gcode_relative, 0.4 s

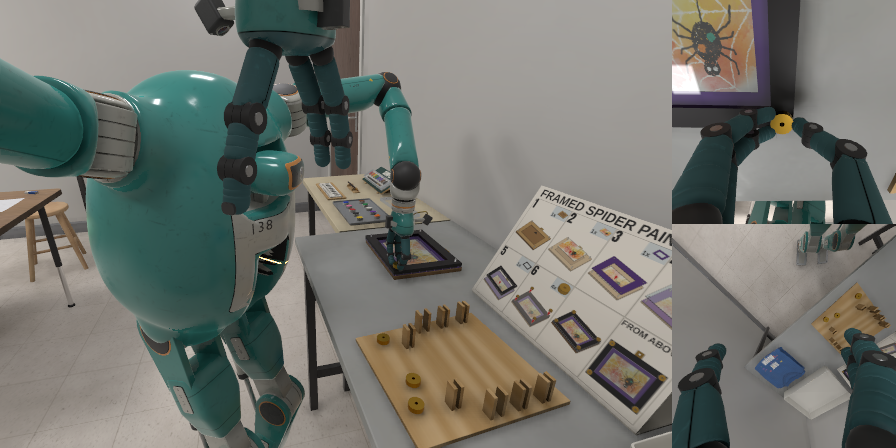R 370 -286 1195, 0 0 -100, 0 100 0, 126, tips 0 -75 146, 12 74 147, -12 74 147. L 305 321 806, -2 -2 -100, 60 -80 1, 17, tips 0 17 145, 12 -17 146, -12 -16 146. Base. Camera 529 -545 1264, -39 84 -37, 91 42 -1

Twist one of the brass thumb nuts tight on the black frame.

T2 G91 G1 X-2.1 Y-1.0 Z-0.2 A-0.1 B-0.8 C-46.2 S1.8
